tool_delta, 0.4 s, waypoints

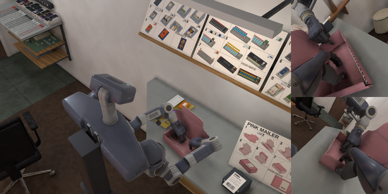R 229 1501 1111, -7 99 9, -60 -12 79, 3, tips 16 37 123, 17 64 125, 7 46 62, -10 44 55, -22 43 50. L 147 1528 1230, 5 100 2, -68 2 74, 25, tips 16 -30 123, 24 -68 125, 6 -71 125, -10 -41 64, -21 -40 58. Base. Camera 1545, -3 68 73, 100 5 0

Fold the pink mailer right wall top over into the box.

R500499517508500500497t505531484i506465482m500500501r500500500l500499501 L504503515498501500506t500506502i500498500m500500500r500500500l501500499 B500500500
